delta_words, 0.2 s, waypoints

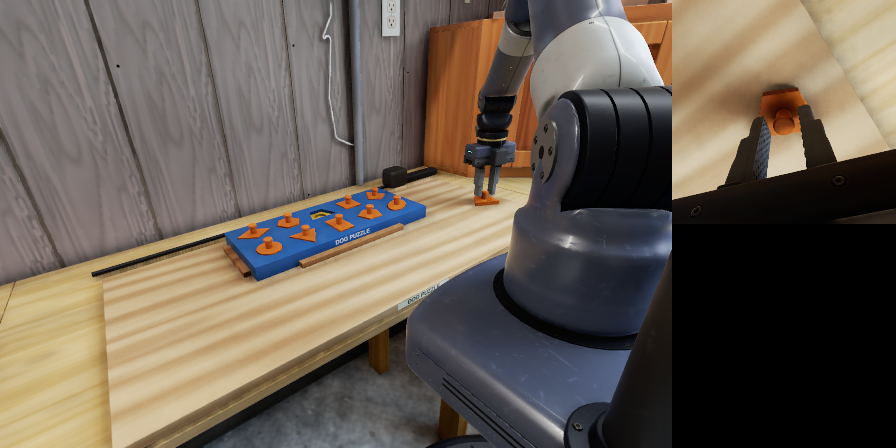R 363 320 837, 0 100 0, 97 0 24, 28. Base. Camera 372, -3 42 91, 100 6 0

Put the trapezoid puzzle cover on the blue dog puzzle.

R down 9 cw 1 B501499501
